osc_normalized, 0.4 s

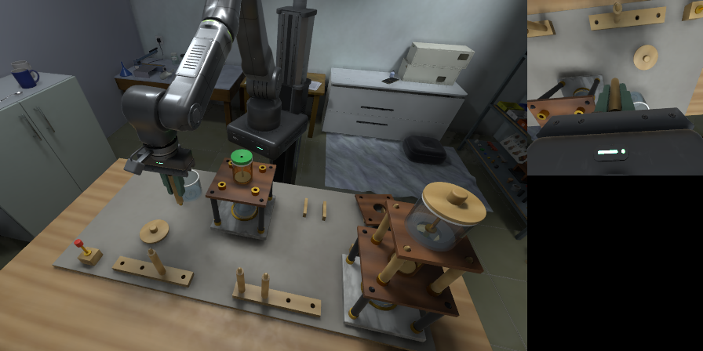R 606 103 212, 0 0 -100, 39 -92 0, 16. Base. Camera 837 521 655, -62 -41 -67, -57 82 2

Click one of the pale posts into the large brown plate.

[-0.525, 0.066, 0.204, 0.000, 0.000, 0.000, 1.00, 0.000, 0.000, 0.000]
